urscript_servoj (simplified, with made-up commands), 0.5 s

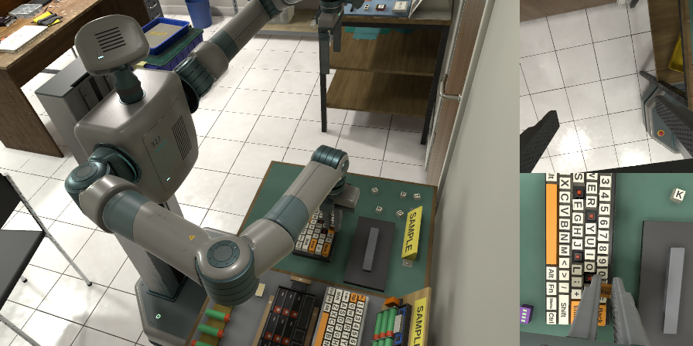R joints 93 20 -93 99 -86 82 -7, 585 -1 69, 0 10 -99, 100 -6 -1, 15. L joints 124 78 -95 109 107 -114 35, 444 506 268, 0 0 -100, 0 -100 0, 128. Torso joints 601. Base. Camera 768 -665 972, -35 62 -70, 92 38 -13
right: servoj([1.6308, 0.3429, -1.6192, 1.7221, -1.5032, 1.4318, -0.1304])
right: rq_move(226)
left: servoj([2.1636, 1.3585, -1.6539, 1.9073, 1.8664, -1.9936, 0.6079])
left: rq_move(0)
set_torso([0.601])
set_base([0.000, 0.000, 0.0000])

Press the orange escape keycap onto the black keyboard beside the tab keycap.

right: servoj([1.6588, 0.0230, -1.6551, 1.5271, -1.5587, 1.4117, 0.7983])
right: rq_move(233)
left: servoj([2.1628, 1.3588, -1.6541, 1.9103, 1.8667, -1.9916, 0.6101])
set_torso([0.602])
